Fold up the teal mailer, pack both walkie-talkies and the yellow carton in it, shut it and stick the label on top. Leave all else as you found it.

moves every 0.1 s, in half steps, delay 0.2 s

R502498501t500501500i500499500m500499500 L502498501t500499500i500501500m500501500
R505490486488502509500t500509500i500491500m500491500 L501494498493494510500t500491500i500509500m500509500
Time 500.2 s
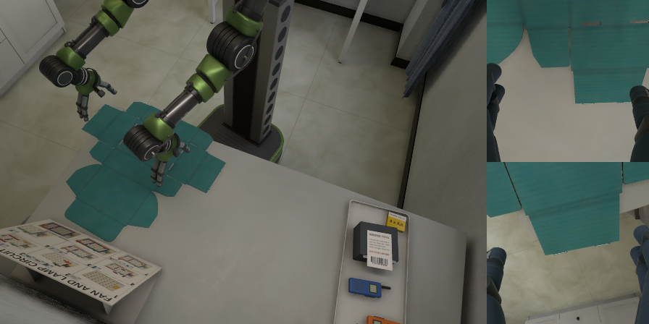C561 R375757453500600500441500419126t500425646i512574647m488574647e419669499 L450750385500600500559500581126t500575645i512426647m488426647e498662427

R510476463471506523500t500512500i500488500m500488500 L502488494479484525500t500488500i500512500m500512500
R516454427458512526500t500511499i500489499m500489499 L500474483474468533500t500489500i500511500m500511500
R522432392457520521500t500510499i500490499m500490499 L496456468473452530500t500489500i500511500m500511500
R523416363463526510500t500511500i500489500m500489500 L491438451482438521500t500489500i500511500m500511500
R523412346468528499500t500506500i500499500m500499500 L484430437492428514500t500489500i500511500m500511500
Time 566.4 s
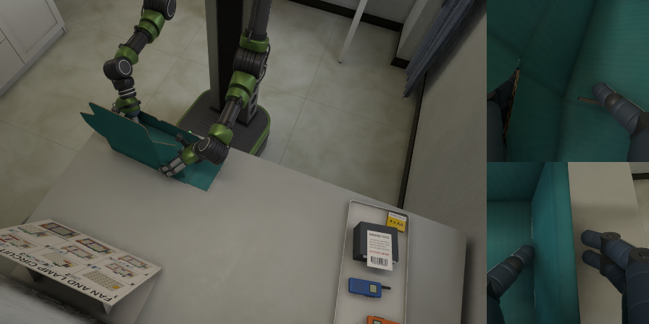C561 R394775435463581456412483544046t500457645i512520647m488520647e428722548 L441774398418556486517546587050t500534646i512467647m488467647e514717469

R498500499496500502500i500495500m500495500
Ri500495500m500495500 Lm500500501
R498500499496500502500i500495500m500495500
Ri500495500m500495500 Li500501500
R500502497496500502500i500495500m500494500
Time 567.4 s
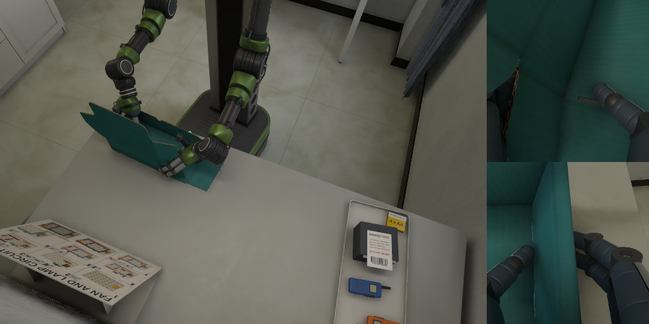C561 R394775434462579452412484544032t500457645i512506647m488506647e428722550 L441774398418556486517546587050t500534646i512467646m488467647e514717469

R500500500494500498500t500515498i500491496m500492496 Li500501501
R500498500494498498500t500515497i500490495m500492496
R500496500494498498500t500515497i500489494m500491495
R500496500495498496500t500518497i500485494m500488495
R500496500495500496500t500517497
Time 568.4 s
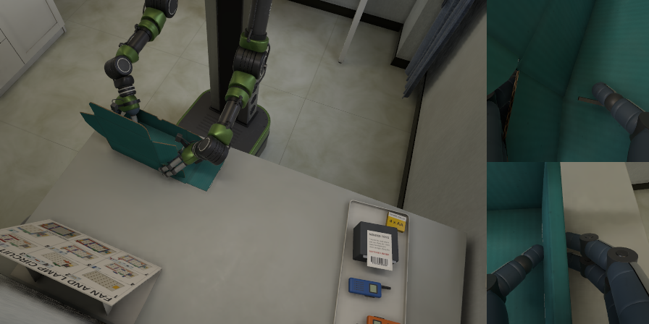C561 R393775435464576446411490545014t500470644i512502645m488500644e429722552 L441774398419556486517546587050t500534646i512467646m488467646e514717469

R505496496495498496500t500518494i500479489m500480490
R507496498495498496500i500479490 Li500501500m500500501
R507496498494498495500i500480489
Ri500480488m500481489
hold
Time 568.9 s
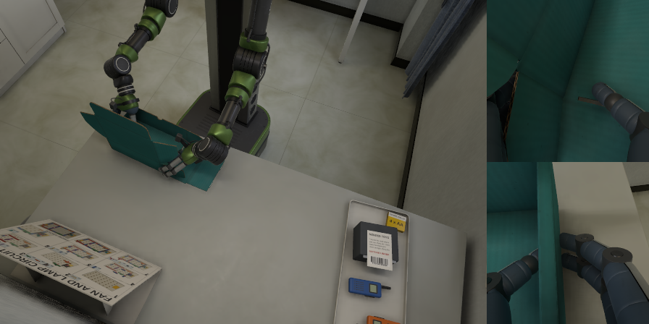C561 R392775435465575444411493545004t500477643i512498645m488497644e429722553 L441774398419556486517546587051t500534646i512466646m488466647e513717469

hold
hold
R504502495486510509500t500512496i500484491m500485492
R501506496476518519500t500508498i500487493m500488494
R500516497475518521500t500506499i500489494m500490495 Lm500502500
R500522497t500504500i500487493m500489495 Li500502501
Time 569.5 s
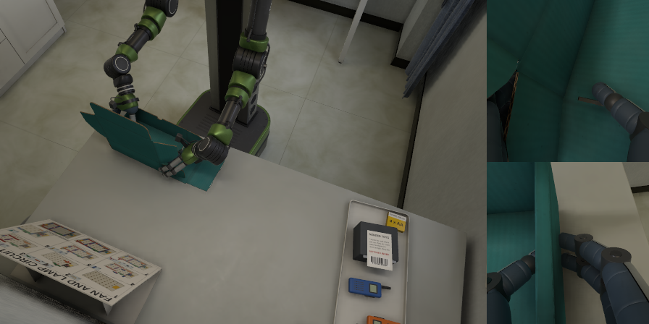C561 R392775435463572442412493547004t500477643i512498645m488497644e430722555 L441774398419556486517546587051t500534646i512467646m488466647e514717469

R501526498t500504499i500490494
R504528498t500507498i500494497m500494497
Rt500507498i500495497 Li500502500
Rt500505499i500496498m500496498 Li500502499
Rt500501500i500498499m500498499
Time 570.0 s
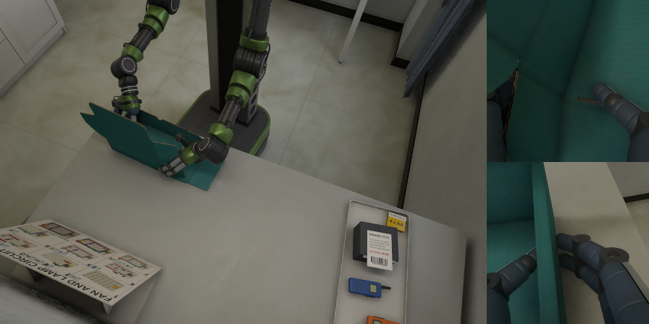C561 R392774435458567440415493552005t500474644i512496645m488496644e430722556 L441774398419556485517547587050t500534646i512467647m488467647e513717469

Rt500499500i500501500m500501500
Rt500498500i500502500m500502500 Lt500519500
Rt500497500i500503500m500503500
Rt500496500i500504500m500504500
Rt500488501i500519501m500519501 Lt500519501m500501499
Rt500491501i500522501m500525501
Rt500496501i500521501m500522501
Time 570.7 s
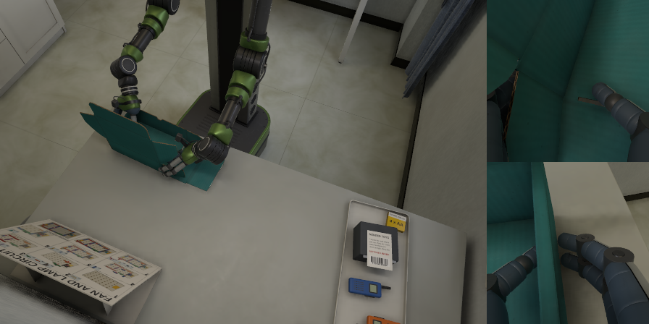C561 R392775435458568440415493552019t500467644i512503645m488503645e430722556 L441774398419556485517547587050t500534645i512467647m488467647e513717469

Rt500502501i500514501m500513501 Lm500501500
Rt500505501i500508501m500506501 Li500502499
Rt500506500
Rt500506500 Lt500520501
Rt500506500m500501500
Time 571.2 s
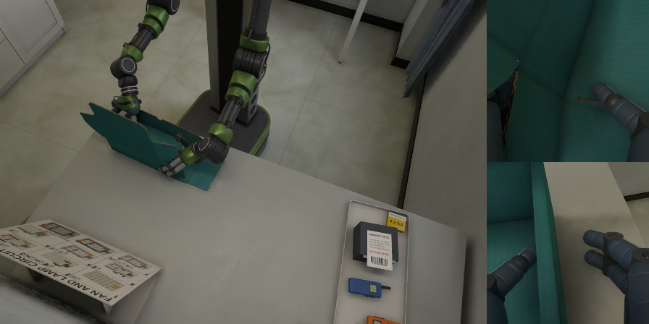C561 R392775435458568440415493552042t500466646i512525647m488525646e430722556 L441774398419556485517547587050t500534645i512467646m488467646e513717469

Rt500505500 Lm500501501
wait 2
Rt500502500
R505522496
R510502490486496505500t500502500
R514482481481488499500t500502499
R503480462478488499500t500502499
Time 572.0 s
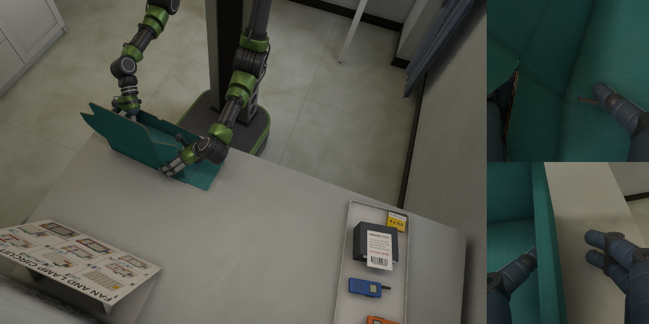C561 R392775434458568440415493551037t500472646i512525647m488526647e430722556 L441774398419556485517547587050t500534645i512467646m488467647e513717469

R491486449t500501500
R486504455t500499500 Li500501500
R488520472
R495532489496500502500t500499500 Lt500519501
R497538498
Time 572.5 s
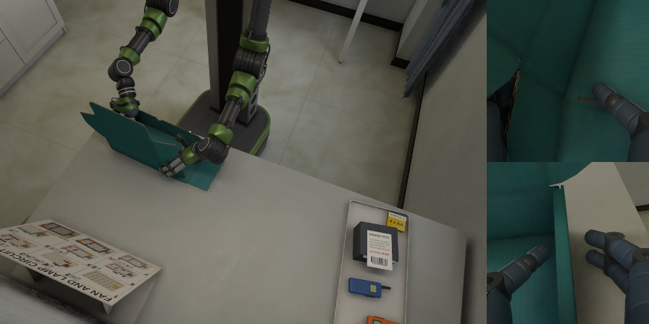C561 R391773427463562431411498547035t500473645i512525647m488526647e429722552 L441774398419556486517546587050t500534645i512467646m488467647e514717469

R497538498
hold
Lm500501499
R498528496
R498502496
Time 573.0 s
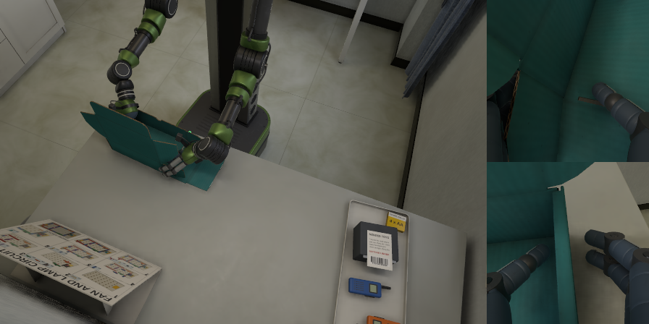C561 R391774427463565433412498547036t500473645i512525647m488526647e428722550 L441774398418556485516547587050t500534646i512467646m488467647e513717469

R499478494 Lt500520501i500501500
R499474494
R499476494 Li500500501m500500501
hold
hold
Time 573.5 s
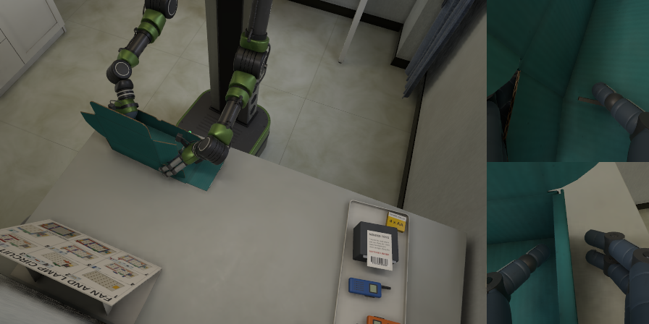C561 R391772426463563432412498547036t500473645i512525647m488526647e429722552 L441774398419556486517546587050t500534646i512467646m488468646e514717469

Li500500499
Li500500499
R500496500t500496500i500505500m500504500
R500474500t500493500i500508500m500507500
R500446500500498500500
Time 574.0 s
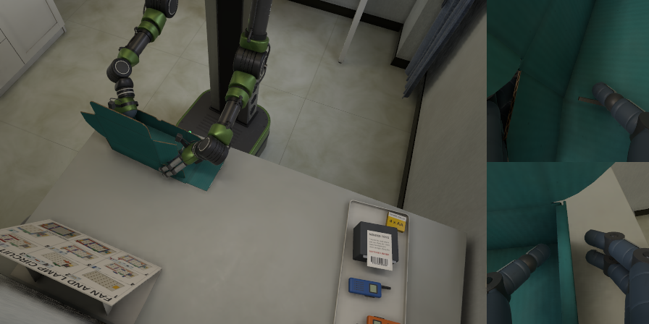C561 R391770427462561430412498547037t500472645i512526647m488527647e429722552 L441774398419556486517546587050t500534646i512467646m488467647e514717469

R506412502500492503500 Lt500519501
R518394506502484504500
R549408511508474503500
R581438517517464500500
R609472520526456499500 Lm500501499
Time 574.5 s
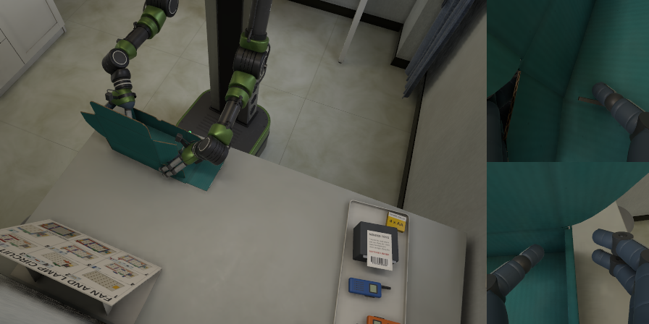C561 R394756427466561429409497541050t500466645i512533647m488533647e429722554 L441774398419556486517546587050t500534646i512467646m488467647e514717469

R619500520534454498500
R596542511544460498500
R565582503554466497500
R530614492562476496500
R511626488565482496500
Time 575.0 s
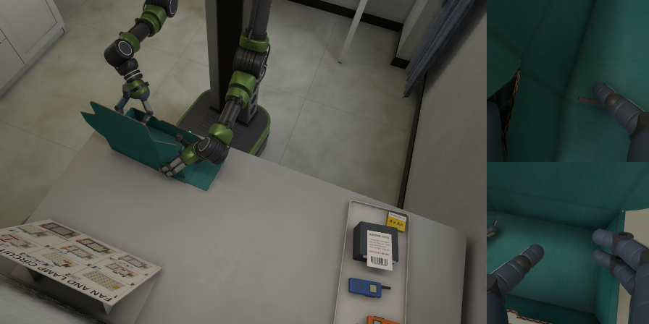C561 R413757430485577438401492514050t500466645i512533647m488533647e428722549 L441774398419556486517546587050t500534646i512467646m488467646e514717469

R502618491550488497500 Lm500500501
R499598494 L501520506
R500564500 L504504501
L515486496
R498526503 L539478491m500501500
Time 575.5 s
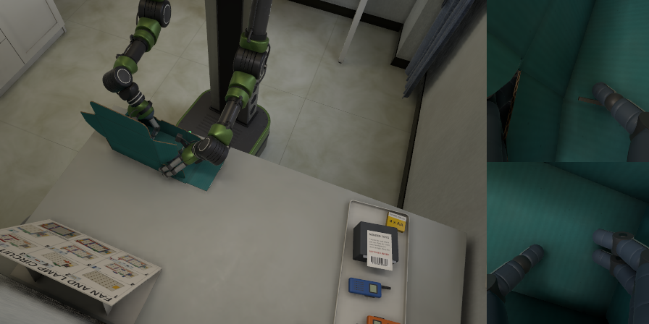C561 R415777429491592461400492503049t500467644i512533647m488533647e424720534 L441774398419556486517546587051t500535646i512467646m488466647e514717469

Rt500498502 L566474484t500515500
L589474476t500506499
Rt500497502m500500501 L605472475t500492500i500502500
R498524503502502504500t500497502 L613470474t500485499
L611468477500496500500t500501499i500501500m500505500
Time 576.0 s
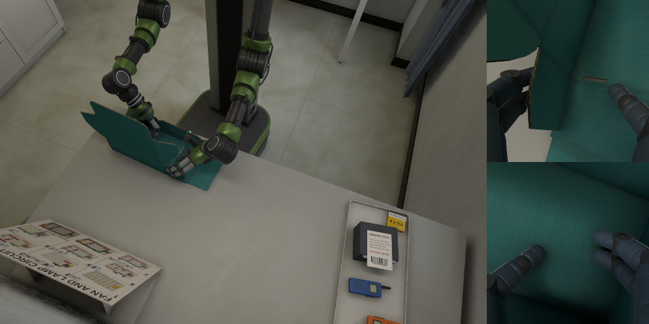C561 R415777429493592462400493502049t500468644i512533647m488533646e424720534 L453770395419557485517547587066t500549647i512465647m488467647e517718470

Rt500496502 L580464499498480496500t500498499i500499500
Rt500496503 L540458527498462493500t500495500i500499500m500505500
Rt500495503 L505450551498444493500t500496500m500506500
L484444563501434496500t500495500m500506500
Rt500494502m500499501 L473440564503428502500t500495500m500506500
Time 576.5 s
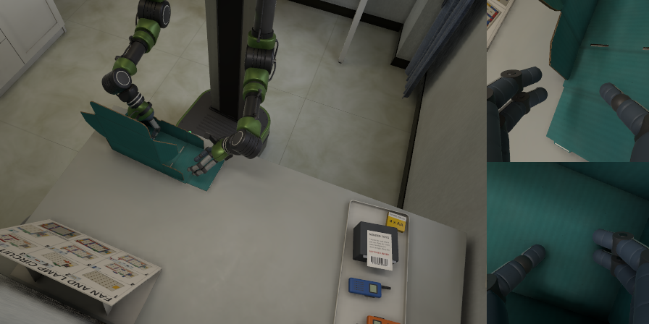C561 R415777429493592462400493502048t500468645i512533647m488534647e424720534 L467763395424559472505547588054t500540646i512466647m488473647e522720480

R498526503t500493502 L463438560507426508500m500506500
L454438553512428514500t500495500m500506500
L445440544517430520500t500495500m500506500
Rt500493502 L440442538523432527500t500494500m500506500
L439446529529436531500t500494500m500506500
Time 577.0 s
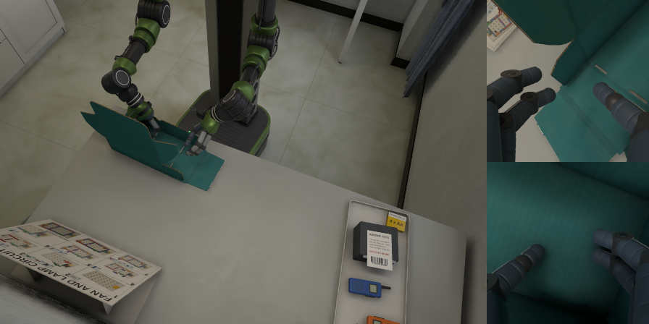C561 R415777429493592462400493502049t500467646i512533647m488532647e424720533 L461751406443559443462542582043t500534646i512466647m488482647e527722504

L442452515532440534500t500494500m500506500
Rt500492502m500501500 L448458497534442535500t500494500m500506500
L462474474536442536500t500494500m500506500
L476484455535444533500t500494500m500506500
L496494438527460525500t500494500m500505500
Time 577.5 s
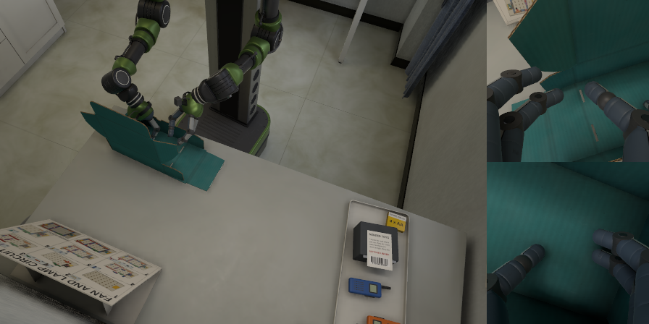C561 R415777429493592462400493502049t500467646i512533647m488532647e424720533 L450742408456561434425516564029t500524646i512466647m488491647e530721507

Rt500491502 L509498427t500494499
L511502421505490506500t500494499
L501502417t500494500
Rm500502500 L486502418t500495500
Rt500490501 L473502426t500495500
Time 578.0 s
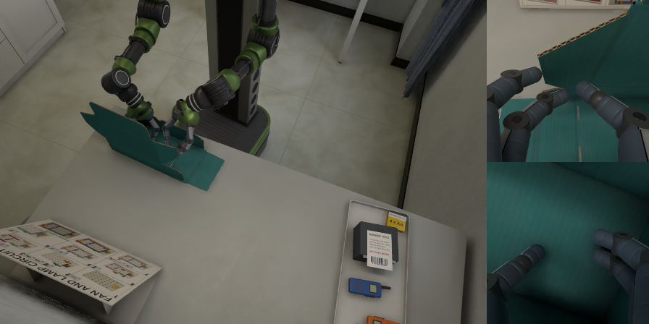C561 R415777429493592462400493502049t500467646i512533647m488532647e424720533 L451741395461564434414500550018t500515645i512466647m488495647e525722498

L475502447t500495500
L489504465502500501500t500495500
L528512471514498508500t500495500
L568524465529498514500t500498499i500502500m500502499
Rt500490502m500503501 L581550460547502520500t500491495i500509499m500508496
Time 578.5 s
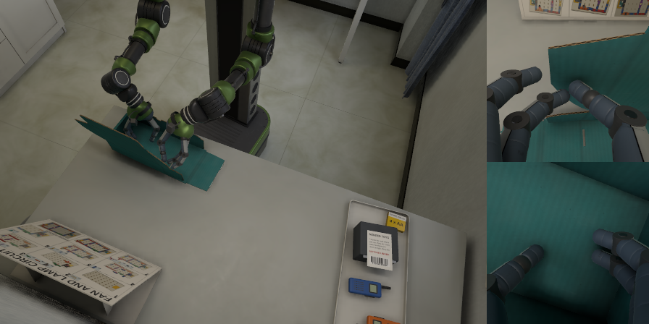C561 R414777429493592462400493502049t500466645i512533647m488532646e424720533 L448741385461565434414499550011t500508646i512466647m488496647e521722489

L569572456558506523500t500483490i500517496m500515492
L542590459563512522500t500482490i500517496m500515492
L518598466566514521500t500490495i500506498m500510495
Rm500503501 L499598474568514522500t500506505i500499503m500497502
L485592487568512522500t500507505i500498504
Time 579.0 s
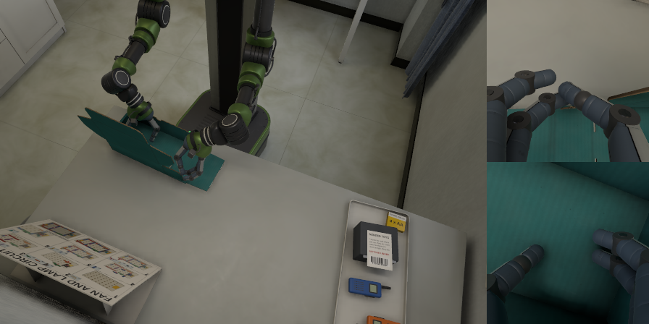C561 R414777429493592462400493502049t500466645i512533647m488532646e424720534 L459755378449577462418470548000t500499641i512482643m488498645e520719475

Rm500504501 L466582505568512522500t500506503
L452566525565512523500i500504500m500498500
Rt500489503 L459544532547508517500i500506500
L474524528m500499500
L490510517512502504500i500505500
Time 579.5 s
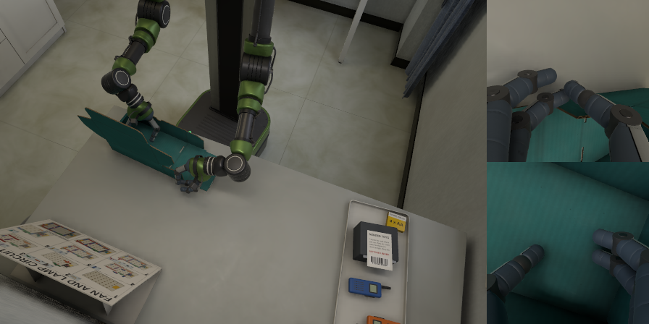C561 R415777429493592462400493502049t500467645i512533647m488532646e424720534 L453770380436577501428440535000t500506645i512482647m488495647e516710454

Li500505500m500501500
Li500505500
Rt500488502 Lt500499501i500505500
Li500506500
Rm500502500 Lt500499500i500506499
